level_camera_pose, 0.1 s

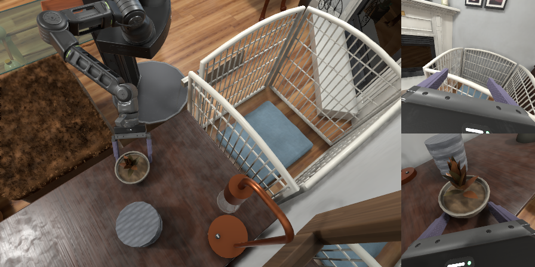R -206 907 322, 7 66 -75, -99 0 -10, 110. L 253 709 1256, 79 33 -51, -56 6 -83, 110. Camera 928, 5 90 44, 100 -6 0
R448727330507566425401500490110 L563677564579533449444506417110

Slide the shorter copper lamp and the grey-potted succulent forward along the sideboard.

R449727328508566425401500490110
